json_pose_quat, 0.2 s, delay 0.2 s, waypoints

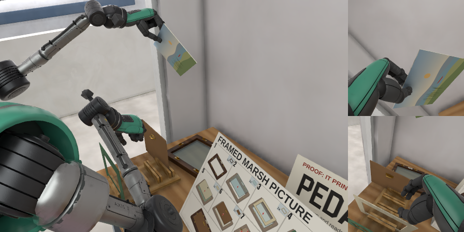R 460 -32 219, 20 28 -94, 89 -46 5, 25, tips 15 27 124, 24 67 125, 7 66 125, -10 40 66, -22 39 60. L 663 -62 504, 49 -27 -83, -70 44 -56, 0, tips 15 -39 124, 23 -51 125, 6 -50 125, -10 -43 56, -22 -42 51. Base. Camera -153 -583 714, 76 46 -46, 48 -87 -8
{"right": {"position": [0.460, -0.032, 0.219], "rotation": [0.068, -0.839, -0.515, -0.159], "gripper": 0.025, "thumb": [0.015, 0.027, 0.124], "index": [0.024, 0.067, 0.125], "middle": [0.007, 0.066, 0.125], "ring": [-0.010, 0.040, 0.066], "little": [-0.022, 0.039, 0.060]}, "left": {"position": [0.663, -0.062, 0.504], "rotation": [0.156, -0.466, 0.834, -0.251], "gripper": 0.000, "thumb": [0.015, -0.039, 0.124], "index": [0.023, -0.051, 0.125], "middle": [0.006, -0.050, 0.125], "ring": [-0.010, -0.043, 0.056], "little": [-0.022, -0.042, 0.051]}, "base": [0.000, 0.000, 0.000]}

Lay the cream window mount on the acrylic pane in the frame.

{"right": {"position": [0.449, -0.010, 0.217], "rotation": [0.081, -0.858, -0.487, -0.142], "little": [-0.021, 0.040, 0.059]}, "left": {"thumb": [0.014, -0.053, 0.119], "index": [0.022, -0.045, 0.123], "middle": [0.006, -0.042, 0.120], "ring": [-0.011, -0.042, 0.056], "little": [-0.021, -0.041, 0.052]}}
